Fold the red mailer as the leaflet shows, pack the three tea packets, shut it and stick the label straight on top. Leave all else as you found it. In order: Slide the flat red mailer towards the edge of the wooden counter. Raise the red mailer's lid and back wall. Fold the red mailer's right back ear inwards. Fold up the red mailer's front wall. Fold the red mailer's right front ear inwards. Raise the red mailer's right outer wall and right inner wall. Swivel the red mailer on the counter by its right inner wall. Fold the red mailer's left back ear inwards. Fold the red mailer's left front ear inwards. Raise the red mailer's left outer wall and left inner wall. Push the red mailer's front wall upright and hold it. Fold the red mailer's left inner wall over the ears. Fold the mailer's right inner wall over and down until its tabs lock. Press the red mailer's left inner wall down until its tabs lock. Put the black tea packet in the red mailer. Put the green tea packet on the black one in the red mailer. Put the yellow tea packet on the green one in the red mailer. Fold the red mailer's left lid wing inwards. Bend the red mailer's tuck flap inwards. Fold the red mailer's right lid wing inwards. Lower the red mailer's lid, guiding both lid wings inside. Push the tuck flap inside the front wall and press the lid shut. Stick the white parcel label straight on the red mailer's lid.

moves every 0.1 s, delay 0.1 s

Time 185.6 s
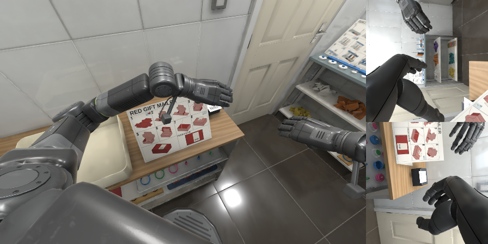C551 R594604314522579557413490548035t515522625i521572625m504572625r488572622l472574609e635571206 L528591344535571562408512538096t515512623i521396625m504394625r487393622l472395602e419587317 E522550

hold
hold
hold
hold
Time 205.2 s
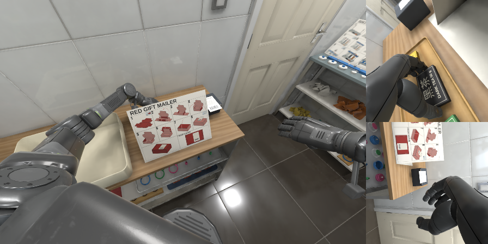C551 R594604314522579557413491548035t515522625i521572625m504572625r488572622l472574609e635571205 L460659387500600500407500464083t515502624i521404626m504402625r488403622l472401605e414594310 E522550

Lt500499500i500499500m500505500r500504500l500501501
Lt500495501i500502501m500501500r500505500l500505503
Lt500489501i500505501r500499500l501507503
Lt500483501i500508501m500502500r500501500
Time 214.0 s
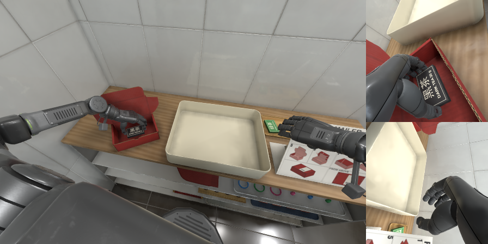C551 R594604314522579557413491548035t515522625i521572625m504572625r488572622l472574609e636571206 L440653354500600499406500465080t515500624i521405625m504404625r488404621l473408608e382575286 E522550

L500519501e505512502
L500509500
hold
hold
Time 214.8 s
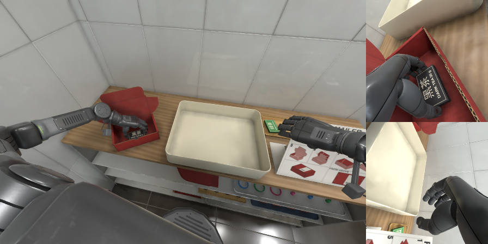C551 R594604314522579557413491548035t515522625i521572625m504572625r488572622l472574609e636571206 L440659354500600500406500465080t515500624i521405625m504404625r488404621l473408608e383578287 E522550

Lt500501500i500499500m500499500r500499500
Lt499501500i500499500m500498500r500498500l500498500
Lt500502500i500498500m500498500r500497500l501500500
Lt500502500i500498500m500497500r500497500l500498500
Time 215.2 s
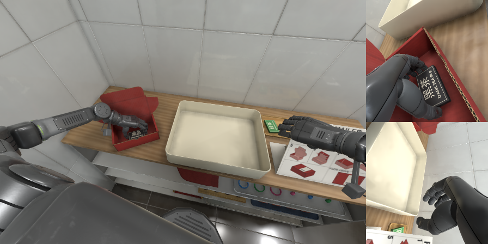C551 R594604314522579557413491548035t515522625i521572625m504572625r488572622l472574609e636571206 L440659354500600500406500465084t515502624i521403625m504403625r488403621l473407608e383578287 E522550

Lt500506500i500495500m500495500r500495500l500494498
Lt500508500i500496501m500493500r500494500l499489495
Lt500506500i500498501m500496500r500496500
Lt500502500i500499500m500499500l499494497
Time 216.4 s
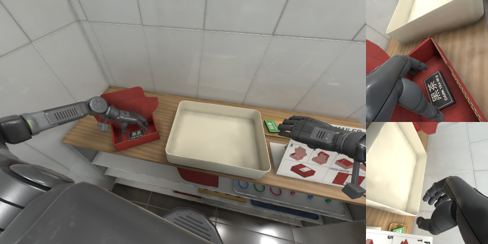C551 R594604314522579557413491548035t515522625i521572625m504572625r488572622l472574609e636571206 L440648353500600500406500465096t515510624i521400626m504396625r487396621l472397603e381571287 E522550

L506464489502500501500
L514463491502503501500
L523463494502506500500
L531462498501509500500
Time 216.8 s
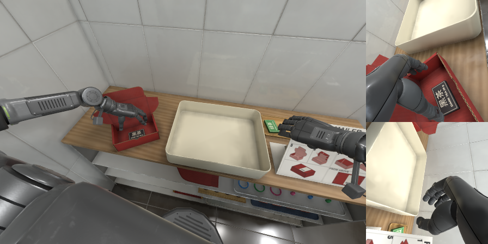C551 R594604314522579557413491548035t515522625i521572625m504572625r488572622l472574609e636571206 L444633350499600503406500467096t515510624i521400626m504396625r487396621l472397603e378557286 E522550

L533464501501510501500
L522477502
hold
hold
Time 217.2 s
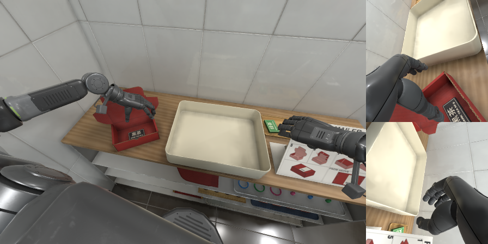C551 R594604314522579557413491548035t515522625i521572625m504572625r488572622l472574609e635571206 L454621350498600504403499477096t515510624i521400626m504396625r487396621l472397603e380564288 E522550

hold
hold
hold
L500500499
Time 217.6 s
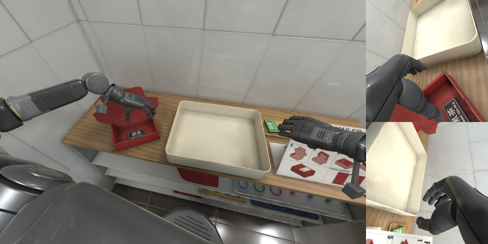C551 R594604314522579557413491548035t515522625i521572625m504572625r488572622l472574609e636571206 L454622350499600504403500477096t515510624i521400626m504396625r487396621l472397603e380564288 E522550

hold
hold
hold
B501497496
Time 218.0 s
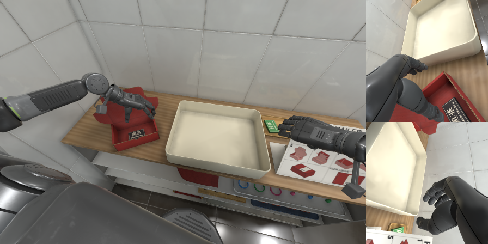C551 R594604314522579557413491548035t515522625i521572625m504572625r488572622l472574609e635571206 L454622350499600504403500477096t515510624i521400626m504396625r487396621l472397603e380564288 E522550

B503489483
L502499500 B505478465
B507467449
B509461440
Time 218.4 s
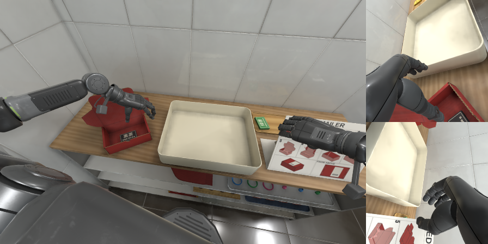C551 R595603313523579556413491548035t515522625i521572625m504572625r488572622l472574609e637571208 L455622350499600504403500477096t515510624i521400626m504396625r487396621l472397603e380564285 E522550

B509459438
B508461442
B507467450
B505477464
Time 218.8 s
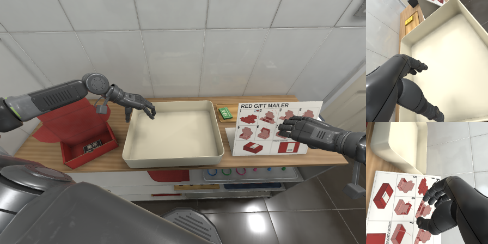C551 R594604313522580556413490548035t515522625i521572625m504572625r488572622l472574609e632571208 L454622350498600504403499477096t515510624i521400626m504396625r487396621l472397603e375564286 E522550

B502489481
B502495490
B507490481
B513480463
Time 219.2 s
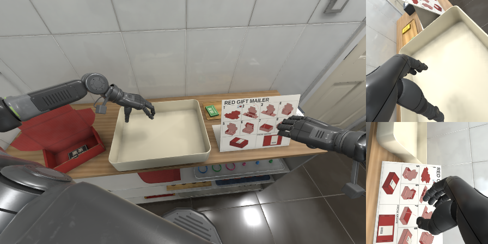C551 R594603314522579557412491547035t515522625i521572625m504572625r488572622l472574609e637571207 L454622350499600504403500477096t515510624i521400626m504396625r487396621l472397603e382564289 E522550

B518470447
B520465440
B521463437
B520465441
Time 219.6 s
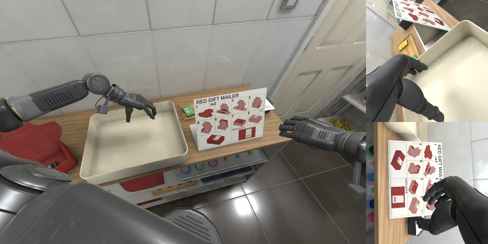C551 R595605313522580556413490548035t515522625i521572625m504572625r488572622l472574609e635571204 L455622349498600504403499477096t515510624i521400626m504396625r487396621l472397603e379564287 E522550

B516472451
B511482467
B505492484
hold
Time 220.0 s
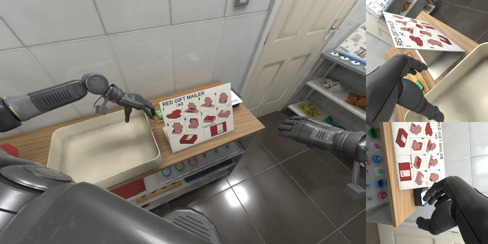C551 R593604313522580557413490547035t515522625i521572625m504572625r488572622l472574609e633571206 L453621350498600504403499477096t515510624i521400626m504396625r487396621l472397603e377563287 E522550

hold
hold
hold
hold
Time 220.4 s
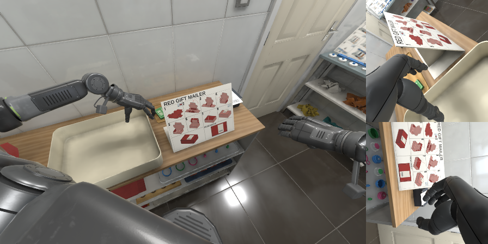C551 R595604314522579557413491548035t515522625i521572625m504572625r488572622l472574609e636571206 L454622350499600504403500477096t515510624i521400626m504396625r487396621l472397603e381564288 E522550

hold
hold
hold
L505506522499495500500t500499500i500497499m500502500r500502500l500501501
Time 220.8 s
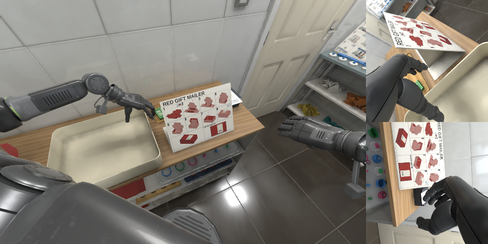C551 R594604314522579557413491548035t515522625i521572625m504572625r488572622l472574609e635571206 L454622350499600504403500477096t515510624i521400626m504396625r487396621l472397603e380564288 E522550

L513513545498491500500t500493501i500503499m500507500r500508500l500505503
L521516555498489500500t500488500i500507499m500512500r500512500l501509504
L525514555498489501500t500487500i500508499m500512500r500512500
L525514551499490501500t500490500i500509499m500510500r500505500l500508503
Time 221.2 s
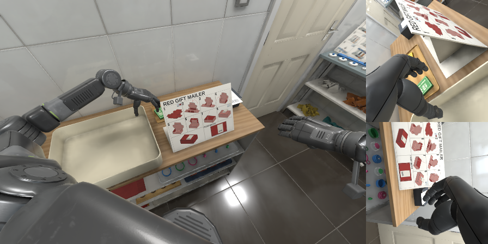C551 R594604313522579556413491548035t515522625i521572625m504572625r488572622l472574609e636571205 L461628370498600500407498463076t515499624i521407625m504407625r488408621l473405607e395584300 E522550

L524516548500490500500t500496500i500502500m500502500r500505500l500506502
L518522543500490500500t500497500i500502500m500502500r500502500
L511527538501490500500t500498500i500502500r500503500
L502533534502491499500t500493500i500505500m500503500
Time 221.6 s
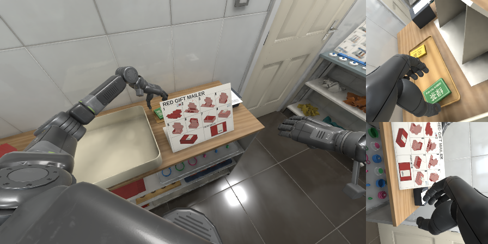C551 R594604313522579556413491548035t515522625i521572625m504572625r488572622l472574609e635571205 L468636386498600498412498452068t515494624i521410625m504411625r488411621l473411609e409590309 E522550

L496535528502492498500t500499500i500501500m500501500
L496524517501494499500t500501500i500501500m500501500
L498508506i500499500
hold
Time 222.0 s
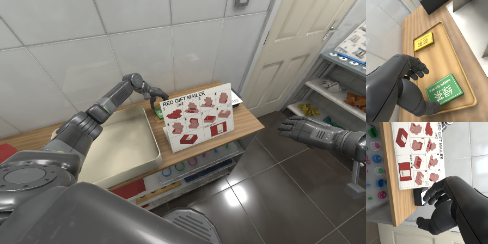C551 R594604313522580556413491548035t515522625i521572625m504572625r488572622l472574609e635571205 L468647396500600499417499444064t515492624i521413625m504413625r488412621l473411609e420594313 E522550

L499499499501500500500
hold
L501501499
L507510500
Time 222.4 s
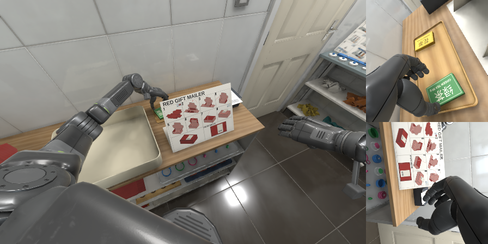C551 R594604313522579557413491548035t515522625i521572625m504572625r488572622l472574609e635571205 L468647396500600500417500444065t515493624i521413625m504413625r488412621l473411609e420594313 E522550

L512519500
L510521500
L505517500
L504509501
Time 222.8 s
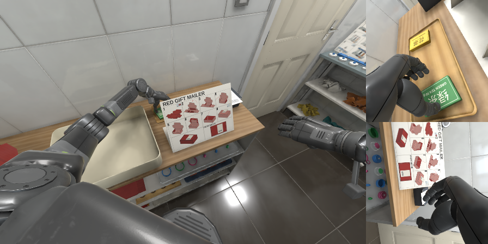C551 R594604313522580556413491548035t515522625i521572625m504572625r488572622l472574609e635571205 L472655397500600500417500444065t515494624i521413625m504413625r488413621l473411609e424597313 E522550

L506504502
L505506502
L502509501t501495500
L500509500t501492501
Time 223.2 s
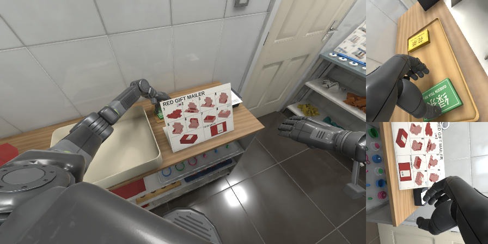C551 R594604314522579557413490548035t515522625i521572625m504572625r488572622l472574609e635571206 L473656398499600500417499444072t515500624i521413625m504413625r488413621l473411609e427597316 E522550

Lt501490501
Lt501489501
Lt501487501
L499507499t501486501
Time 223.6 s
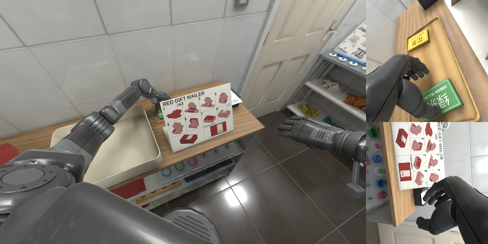C551 R594604314522579557413490548035t515522625i521572625m504572625r488572622l472574609e635571206 L473656399498600499417498444072t515500624i521413625m504413625r488413621l473411609e428597316 E522550

L499502498t501485500
L499496498t501484500
L497494497t501485500
L494494496t500496500
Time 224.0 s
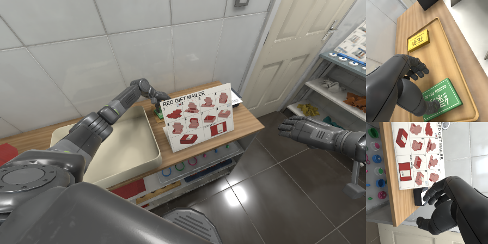C551 R594604313522579557413491548035t515522625i521572625m504572625r488572622l472574609e635571205 L473655397499600499417499444059t516487624i521413625m504413625r488413621l473411609e427597315 E522550

L495496495t499506500
Lt499509500
hold
Lt500504500
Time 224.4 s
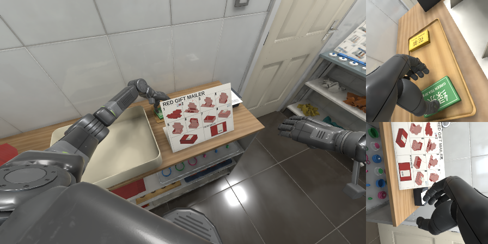C551 R594604314522579557413491548035t515522625i521572625m504572625r488572622l472574609e635571205 L472654396500600500417500444063t515491624i521413625m504413625r488413621l473411609e424597313 E522550

L498499499t500502500e496497500
L492499495500499500500
L487500491
L490503492
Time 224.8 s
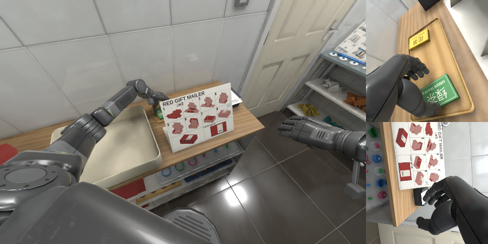C551 R594604313522580556413491548035t515522625i521572625m504572625r488572622l472574609e635571205 L469654394499600500418500443065t515493624i521413625m504413625r488413621l473411609e420597312 E522550

L496505496
L502504501
L505501503
L506499503
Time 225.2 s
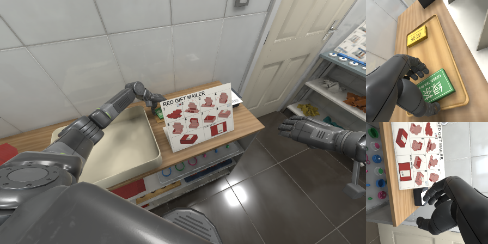C551 R594604313522579557413491548035t515522625i521572625m504572625r488572622l472574609e635571205 L469656395500600500418500443065t515493624i521413625m504413625r488413621l473411609e421597312 E522550

L505500502
L503503501
L501505500
L499504500t501500500
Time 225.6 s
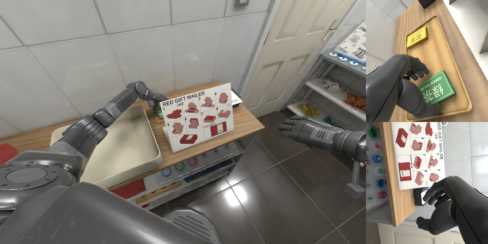C551 R594604313522579557413491548035t515522625i521572625m504572625r488572622l472574609e635571205 L470657395500600500418500443066t514494624i521413625m504413625r488413621l473411609e422597312 E522550

L500501500
hold
hold
hold
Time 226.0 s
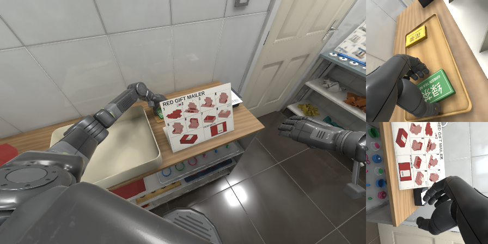C551 R594604313522579557413491548035t515522625i521572625m504572625r488572622l472574609e635571205 L470658395500600500418500443066t515494624i521413625m504413625r488413621l473411609e423598312 E522550

hold
L499498499
hold
L499498499
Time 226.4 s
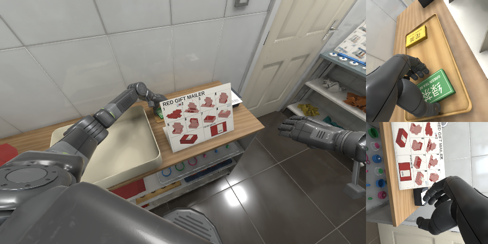C551 R594604313522579557413491548035t515522625i521572625m504572625r488572622l472574609e635571205 L470658395500600500418500443066t515494624i521413625m504413625r488413621l473411609e423598312 E522550

hold
hold
hold
Lt500494500i500505500m500505500r500505500l500506500
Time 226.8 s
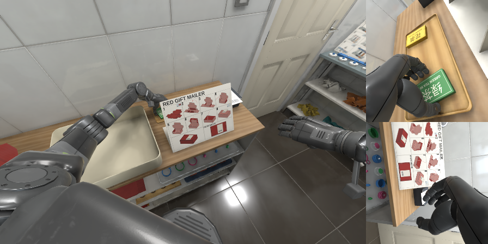C551 R594604313522579557413491548035t515522625i521572625m504572625r488572622l472574609e635571205 L470658395500600500418500443066t515494624i521413625m504413625r488413621l473411609e423598312 E522550

hold
Li500505500m500505500r500505500l500506500
Lt500495500i500505500m500505500r500505500l500506500
Lt500495500i500505500m500505500r500505500l500506500
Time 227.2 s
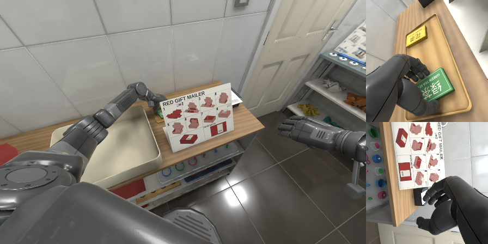C551 R594604313522579557413491548035t515522625i521572625m504572625r488572622l472574609e635571205 L470658395500600500418500443054t515488624i521419625m504419625r488418622l473419609e423598312 E522550

Li500505500m500505500r500505500l500506500
Lt500498500i500501500m501500500r500505500l500502500
Lt500492500i500502500m500500499r500501500
Lt500486498i500504499m500501499r500501500
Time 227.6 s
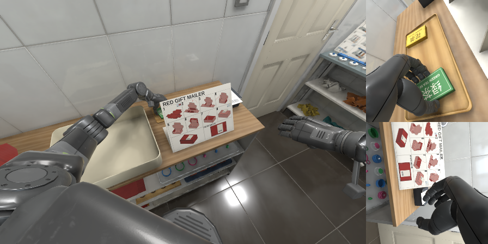C551 R594604313522579557413491548035t515522625i521572625m504572625r488572622l472574609e635571205 L470658395500600500418500443053t516488624i521421625m504421625r488422622l473424609e423598312 E522550

Lt500485498i500505499m500503499
Lt500486498i500507499m500505499l500501500
Li500508500
hold
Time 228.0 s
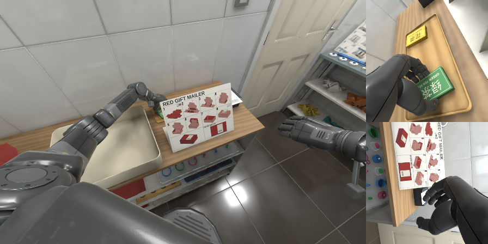C551 R594604313522579556413491548035t515522625i521572625m504572625r488572622l472574609e635571205 L470658395500600500418500443050t516486624i521420625m504420625r487421622l473424609e423598312 E522550

Lt499487499m500505500
Li500508499
L500493499
L500483499
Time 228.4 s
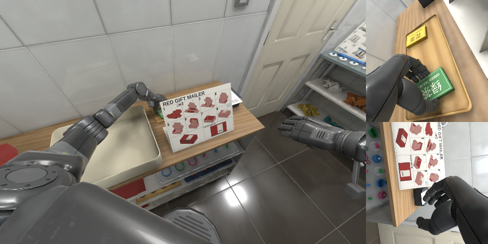C551 R594604313522579557413491548035t515522625i521572625m504572625r488572622l472574609e635571205 L470658395500600500418500443050t516486625i521421626m504421625r487421622l472424609e423598312 E522550

L500470497501500499500
L500459493503500497500
L502452487506501495500
L505449480510501494500
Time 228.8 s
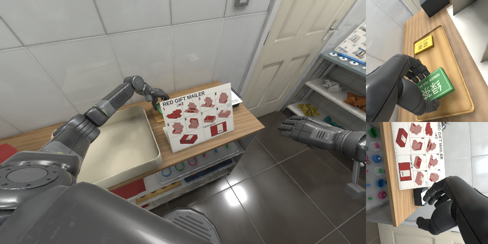C551 R594604313522580556413491548035t515522625i521572625m504572625r488572622l472574609e635571205 L471644394502600503418504443050t515487625i521421625m504421626r487421622l472424609e417595311 E522550

L509448475512501493500
L511448473513501493500
L512448473512501493500
L511450474512501493500e474483485
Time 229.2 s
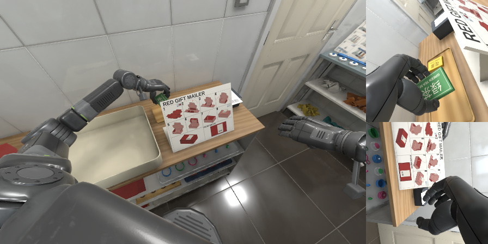C551 R594604314522579557413491548035t515522625i521572625m504572625r488572622l472574609e635571206 L475620383513597523418523447050t515487625i521421625m504421626r487421622l472424609e400590302 E522550

L509461480510501495500
L505480490
L502495497
hold
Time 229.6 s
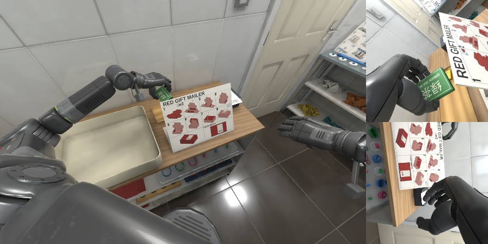C551 R594604314522579557413491548035t515522625i521572625m504572625r488572622l472574609e635571206 L478610379517593531419532450050t515487625i521421625m504421626r487421622l472424609e395587299 E522550

hold
hold
B500501501
B496506510
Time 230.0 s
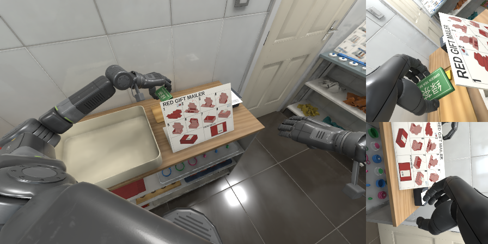C551 R594604314522579557413491548035t515522625i521572625m504572625r488572622l472574609e635571206 L478610379517594531419531450050t515487625i521421625m504421626r487421622l472424609e395587299 E522550

B490514526
L497499499500500499500 B484523543
B479531555
B476535561
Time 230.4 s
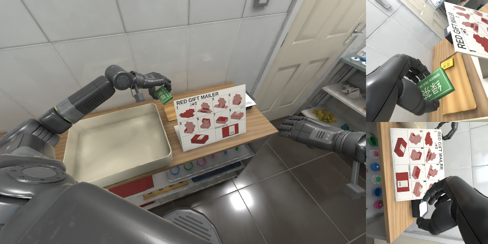C551 R593604313522580557412490547035t515522625i521572625m504572625r488572622l472574609e634571205 L477610378517594531419531450050t515487625i521421625m504421626r487421622l472424609e393586298 E522550

B476535561
B478531556
B483524545
B489515528
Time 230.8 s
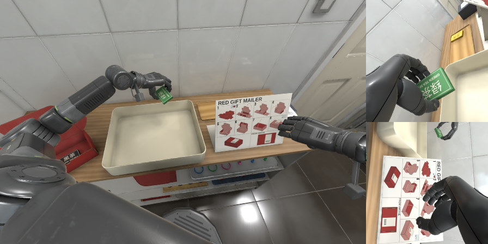C551 R595604313523579556413491548035t515522625i521572625m504572625r488572622l472574609e638571203 L479611378518593531420532450050t515487625i521421625m504421626r487421622l472424609e400587301 E522550

B496506513
B498507512
B496517526
B491529544
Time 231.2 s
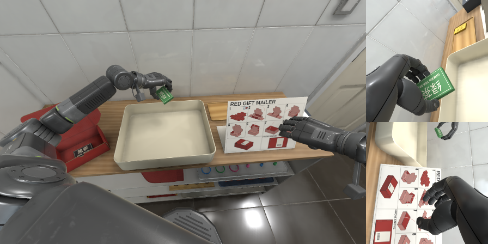C551 R594605314522580557413490548035t515522625i521572625m504572625r488572622l472574609e632571206 L478610379517594531419531450050t515487625i521421625m504421626r487421622l473424609e393587300 E522550

B488537557
B487541562
B487540561
B488536556
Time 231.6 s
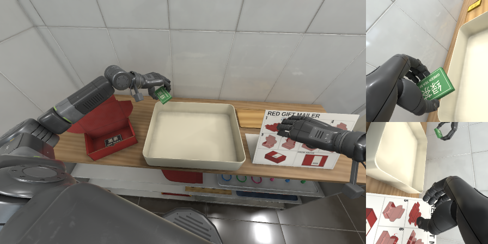C551 R594604313522579557412491547035t515522625i521572625m504572625r488572622l472574609e638571202 L478611378518593531420532450050t515487625i521421625m504421626r487421622l472424609e400586300 E522550

B491527542
B495515525
hold
hold
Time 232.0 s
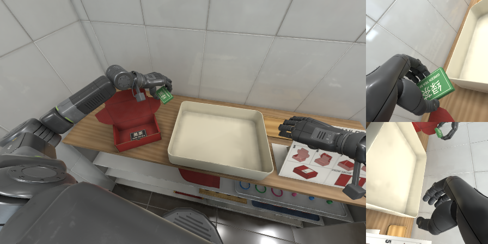C551 R596604313523579556413491548035t515522625i521572625m504572625r488572622l472574609e638571204 L479610378518593531420532450050t515487625i521421625m504421626r487421622l472424609e398587299 E522550

hold
hold
hold
hold
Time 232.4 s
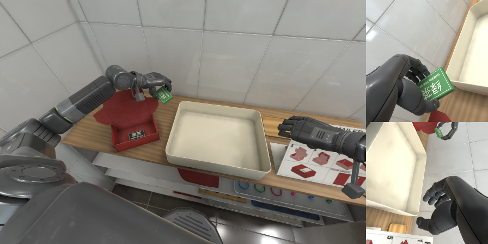C551 R594604314522580557413490548035t515522625i521572625m504572625r488572622l472574609e635571206 L478610379518593531419532450050t515487625i521421625m504421626r487421622l472424609e395587299 E522550

hold
hold
hold
L493501480497502503500
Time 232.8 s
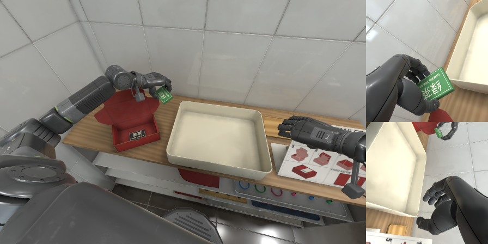C551 R594604314522579557413491548035t515522625i521572625m504572625r488572622l472574609e635571206 L478610379518593531419532450050t515487625i521421625m504421626r487421622l472424609e396587299 E522550

L484504461495503507500
L477508456493505508500
L473514462492505507500
L469521471491506506500
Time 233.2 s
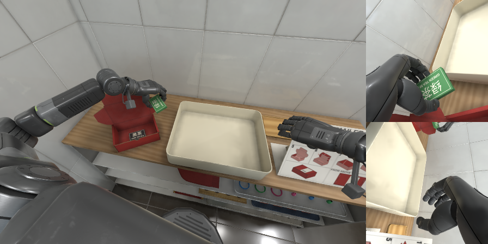C551 R594604314522579557413490548035t515522625i521572625m504572625r488572622l472574609e635571206 L469614363510597522414519453050t515487625i521421625m504421626r487421622l472424609e385575292 E522550

L465527477491506506500
L461532482491506505500
L459535486491506505500
L458537488490507505500
